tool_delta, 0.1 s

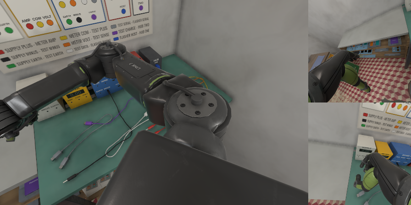R -438 407 231, -42 90 -12, -28 0 96, 13, tips 17 27 106, 18 67 108, 6 43 74, -10 40 66, -22 39 59. L -411 316 -254, 0 100 0, 92 0 -40, 96, tips 15 12 123, 21 -106 124, 4 -106 125, -13 -107 122, -28 -104 102. Base. Head -67 49. Camera 575, 0 76 65, 100 0 0

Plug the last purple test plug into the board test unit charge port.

R501498500500500500501t500499500i500500500m500500500r500500500l501500499 L499501500500500500500 B478477439
